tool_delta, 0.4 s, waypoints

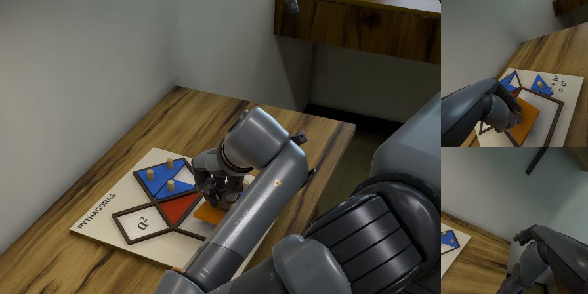R 87 460 1169, 0 100 0, -78 0 63, 96, tips 17 -13 122, 29 106 124, 6 107 125, -18 107 121. L 5 717 896, 0 100 0, 58 0 -82, 3, tips 16 -36 124, 24 -56 125, 6 -56 124, -13 -40 60. Camera 1582, 0 56 83, 100 0 0

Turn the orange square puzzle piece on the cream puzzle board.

R500500500 L502497500500500532498t502490497i499505498m500503498r500499498
